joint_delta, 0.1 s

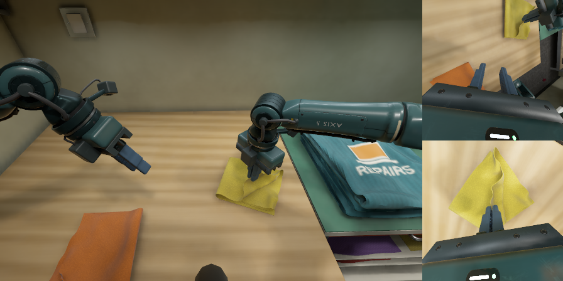R joints 88 31 -99 94 -94 78 118, 485 -114 848, 5 1 -100, -80 -59 -5, 2. L joints 88 62 -79 121 -76 71 29, 400 148 977, 8 -47 -88, -52 -77 37, 32. Torso joints 344. Base. Head 0 40. Camera 115 0 1282, 77 0 -64, 0 -100 0

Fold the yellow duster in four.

R522551488588468461554498 L504499502499504504501500 T497 B500500500 E500500
